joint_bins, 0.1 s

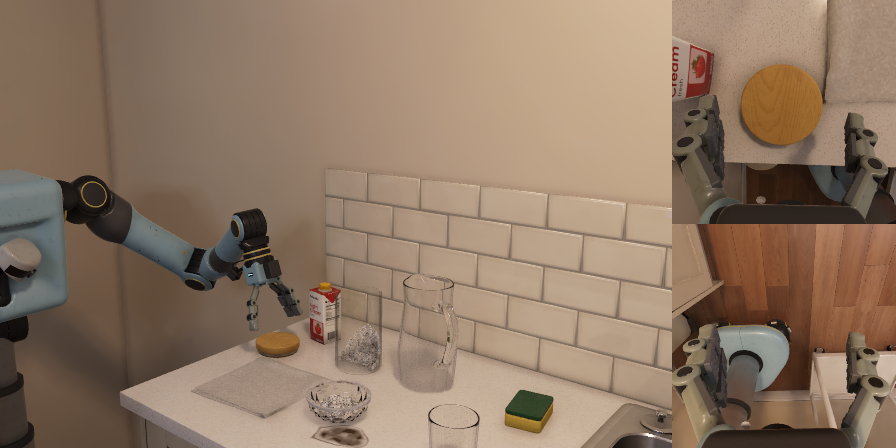R joints 29 0 87 0 -114 0, 515 -241 810, 0 0 -100, 0 -100 0, 104. L joints 24 47 111 49 -106 16, 487 428 974, 34 0 -94, 1 -100 0, 104. Torso joints 429. Camera 1573 -613 1537, -64 74 -22, 76 65 -1

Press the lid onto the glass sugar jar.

128 128 128 128 128 128 255 124 126 126 125 132 126 255 128
